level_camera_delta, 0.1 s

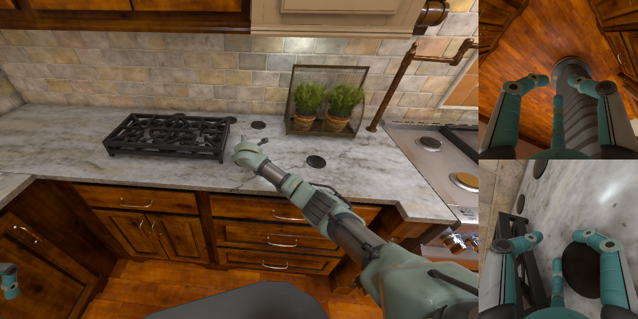R 19 560 691, -6 57 82, 4 82 -57, 55, tips 0 -36 147, 32 16 147, -31 16 147. L -436 436 88, 0 100 1, 27 -1 96, 35, tips 0 26 147, 22 -13 146, -22 -13 146. Base. Head -14 41. Camera 585, 0 66 75, 100 0 0

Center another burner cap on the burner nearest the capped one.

R502501452500500500501t500500500i499503500m500502500 L500500500500500500501t500501499i501500500m500500500 B500500500
